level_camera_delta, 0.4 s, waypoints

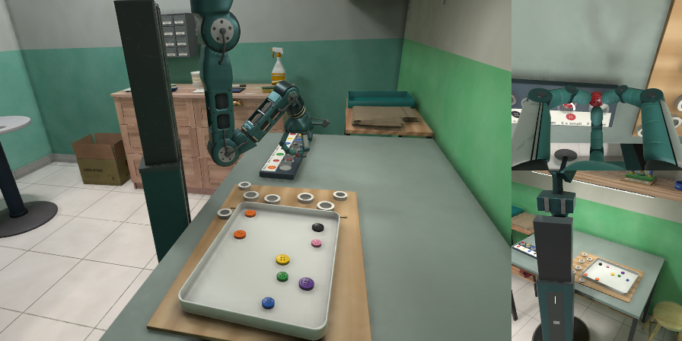R 135 432 1089, 0 100 -1, -68 -1 -73, 19, tips 0 -18 136, 15 9 137, -15 9 137. Base. Camera 509, -2 41 91, 100 4 0

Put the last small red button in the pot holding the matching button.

R476505564501488500485t500506496i493494494m507493494 B500500500
